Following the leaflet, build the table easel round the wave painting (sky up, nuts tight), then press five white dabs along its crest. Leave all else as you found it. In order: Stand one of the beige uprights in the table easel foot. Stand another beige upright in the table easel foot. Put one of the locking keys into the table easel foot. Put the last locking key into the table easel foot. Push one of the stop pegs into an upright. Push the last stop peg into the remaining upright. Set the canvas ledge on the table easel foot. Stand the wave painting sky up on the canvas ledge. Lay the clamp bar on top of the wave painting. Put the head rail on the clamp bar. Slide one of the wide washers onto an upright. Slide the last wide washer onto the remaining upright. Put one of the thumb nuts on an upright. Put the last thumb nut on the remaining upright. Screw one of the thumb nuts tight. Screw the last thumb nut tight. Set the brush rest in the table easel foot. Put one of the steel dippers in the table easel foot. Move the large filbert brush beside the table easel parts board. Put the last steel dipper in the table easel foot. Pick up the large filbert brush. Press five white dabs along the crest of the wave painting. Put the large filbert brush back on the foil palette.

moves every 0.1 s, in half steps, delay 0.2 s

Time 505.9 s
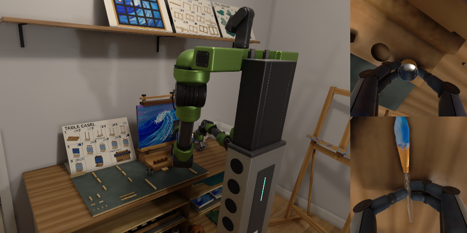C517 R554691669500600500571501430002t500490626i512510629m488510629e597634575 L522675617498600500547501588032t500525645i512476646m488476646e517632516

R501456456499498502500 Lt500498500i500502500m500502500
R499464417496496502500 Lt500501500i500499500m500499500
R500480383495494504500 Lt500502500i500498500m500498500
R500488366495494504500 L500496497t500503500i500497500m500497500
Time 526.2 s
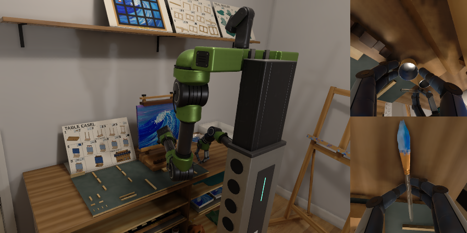C517 R556687617494600493577500437005t500488645i512510646m488510647e615636535 L507673606522595521516475596040t500529645i512472646m488472646e515637495

Lt500496500i500504500m500504500
Lt500501500i500504500m500499500
Lt500498500i500501500m500501500
Lt500494498i500504499m500504499
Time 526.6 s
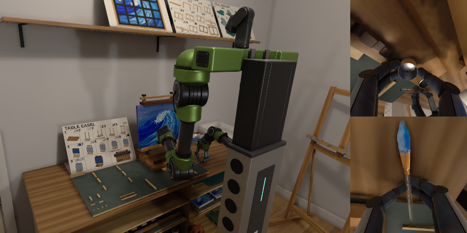C517 R556687617494600493577500437005t500488645i512510646m488510647e615636535 L507673606522595521516475596035t500527645i512476647m488474646e515637495

Lt500490497i500505498m500507498
Lt500493498m500505499
Lt500493499m500506499
Li500506499
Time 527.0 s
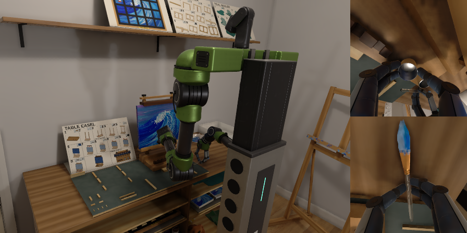C517 R556687617494600493577500437005t500488645i512510646m488510647e615636535 L507673606522595521516475596032t500525645i512476646m488475646e515637495

Lt500493498
hold
Lt500492498
Li500507498m500507498
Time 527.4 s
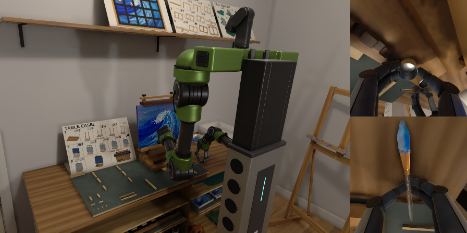C517 R556687617494600493577500437005t500488645i512510646m488510647e615636535 L507673606522595521516475596032t500525645i512476646m488475646e515637495

hold
L501496498499500502500t500492498
Rm500482491 L501488498498500503500
L503484500494500508500
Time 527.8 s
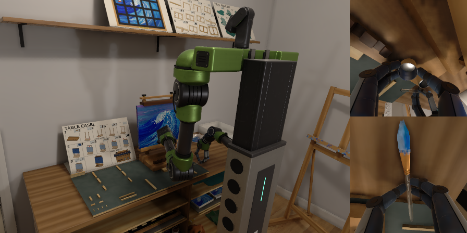C517 R556687617494600493577500437005t500488645i512510646m488510647e615636535 L507673606522595521516476596032t500525645i512476646m488475646e515637495

L503486502486500515500t500491497i500507498
L505490504480500520500m500507498
L508492506478500523500i500508498m500508498
L508494506478500523500
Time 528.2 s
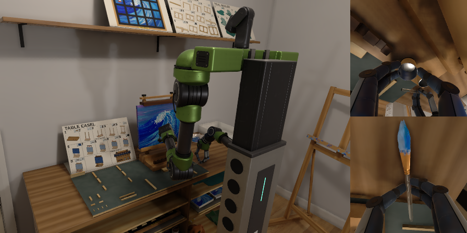C517 R556687617494600493577500437005t500488645i512510646m488510646e615636535 L507671606514598513518485597032t500524645i512476646m488475646e515636498

L508494506478500523500t500491498
L506494505481500519500
hold
L503496500495500506500
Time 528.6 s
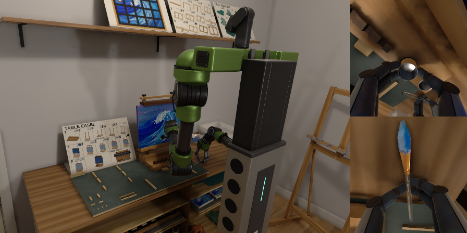C517 R556687617494600493577500437005t500488645i512510646m488510646e615636535 L508671607502600502519498598032t500524645i512476646m488475646e515635505

hold
L501498498
hold
hold
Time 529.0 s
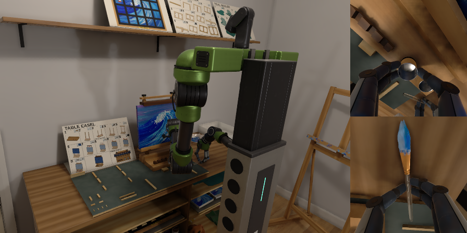C517 R556687617494600493577500437005t500488645i512510646m488510646e615636535 L508670607499600500519500598032t500524645i512476646m488475646e515635506

L498504499
L498508499501500498500
L500512497
L501512498
L501512498
L501512498
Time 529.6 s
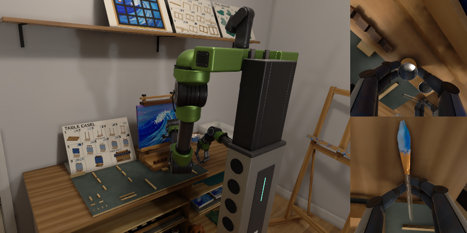C517 R556687617494600493577500437005t500488645i512510646m488510646e615636535 L508672607500600500519500598032t500524645i512476646m488475646e515635506

L501512498
L500510497
L500508497
hold
